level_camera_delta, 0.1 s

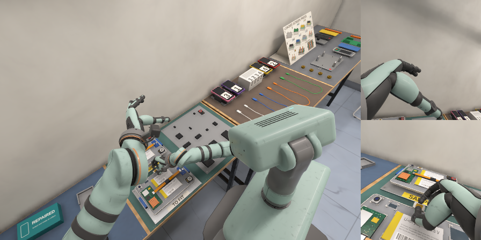R -191 887 485, -44 84 -32, -58 0 81, 3, tips 14 28 91, 15 49 93, 6 38 53. L -102 378 398, 54 37 75, 73 24 -64, 81, tips 13 10 103, 18 -89 104, 3 -89 105. Base. Camera 942, -5 73 68, 100 7 0

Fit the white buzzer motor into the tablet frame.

R469506474500495500497t501508497i501493496m500500500 L500500500500500500500 B500500500
